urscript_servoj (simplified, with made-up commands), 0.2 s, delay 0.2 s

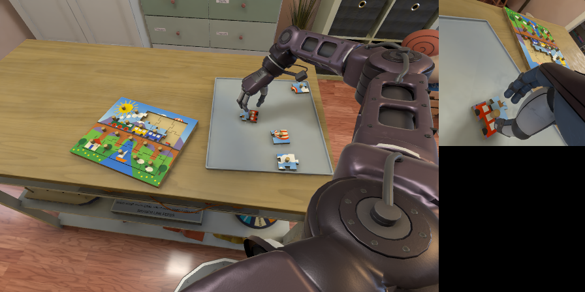R joints 76 71 -90 66 130 -73 -92, 453 -402 56, 0 0 -100, 24 97 0, 30, tips 13 18 104, 20 61 105, 6 61 105, -8 34 56, -18 32 50. Torso joints 620. Base. Head -34 55. Camera 110 -44 530, 47 -32 -82, -57 -82 0
servoj([1.3178, 1.2460, -1.5697, 1.1591, 2.2619, -1.2760, -1.6023])
rq_move(160)
set_thumb([0.013, 0.018, 0.104])
set_index([0.020, 0.061, 0.105])
set_middle([0.006, 0.061, 0.105])
set_ring([-0.008, 0.034, 0.056])
set_little([-0.018, 0.032, 0.050])
set_torso([0.620])
set_base([0.000, 0.000, 0.0000])
set_head([-0.6018, 0.9578])

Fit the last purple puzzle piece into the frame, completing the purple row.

servoj([1.3076, 1.2218, -1.6467, 1.1270, 2.3151, -1.2212, -1.6638])
rq_move(202)
set_thumb([0.012, 0.025, 0.104])
set_index([0.020, 0.052, 0.105])
set_middle([0.006, 0.052, 0.105])
set_base([0.000, 0.000, 0.0001])
